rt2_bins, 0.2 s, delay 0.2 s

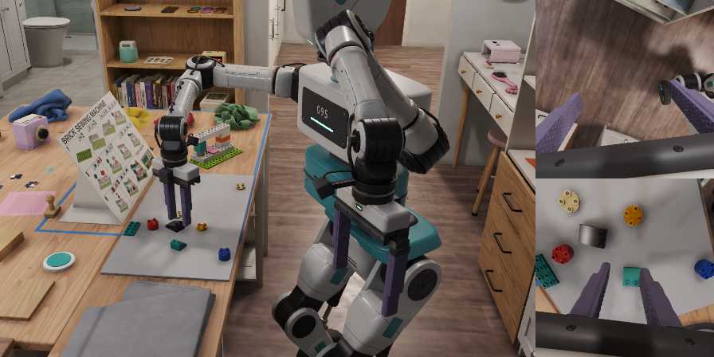R 460 -197 82, 0 0 -100, -45 89 0, 43. L 354 471 287, 0 0 -100, 0 -100 0, 128. Base. Camera 838 1064 861, -41 -79 -45, -89 45 1

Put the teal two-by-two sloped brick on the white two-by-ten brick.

0 130 132 124 128 129 129 168 128 128 128 128 128 128 0 128 128 128
